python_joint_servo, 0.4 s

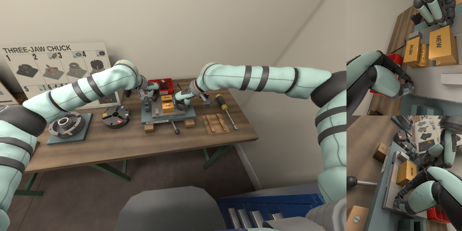R joints 87 61 -78 108 108 -52 6, 488 -80 90, 0 -1 -100, 33 94 -1, 0, tips 12 30 104, 14 48 105, 6 37 55. L joints 76 44 -58 98 85 -75 44, 553 38 90, 0 1 -100, -71 70 1, 0, tips 12 -31 103, 13 -49 106, 5 -37 56. Torso joints 217. Base. Camera 156 -7 491, 59 -7 -80, -9 -100 2
right.servo_j([1.517, 1.071, -1.363, 1.889, 1.885, -0.902, 0.112])
right.gripper.move(0.000)
right.move_thumb(0.012, 0.030, 0.104)
right.move_index(0.014, 0.048, 0.105)
right.move_middle(0.006, 0.037, 0.055)
left.servo_j([1.321, 0.769, -1.010, 1.704, 1.489, -1.304, 0.775])
left.gripper.move(0.000)
left.move_thumb(0.012, -0.031, 0.103)
left.move_index(0.013, -0.049, 0.106)
left.move_middle(0.005, -0.037, 0.056)
torso.move(0.217)
base.move(0.000, 0.000, 0.000)

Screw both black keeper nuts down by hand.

right.servo_j([1.629, 1.029, -1.484, 2.114, 1.287, -1.237, 1.582])
right.move_thumb(0.014, 0.039, 0.101)
right.move_index(0.015, 0.037, 0.101)
right.move_middle(0.006, 0.037, 0.053)
left.servo_j([1.327, 0.655, -0.897, 1.345, 2.122, -1.496, -0.328])
left.move_thumb(0.014, -0.039, 0.101)
left.move_index(0.015, -0.036, 0.101)
left.move_middle(0.005, -0.038, 0.053)
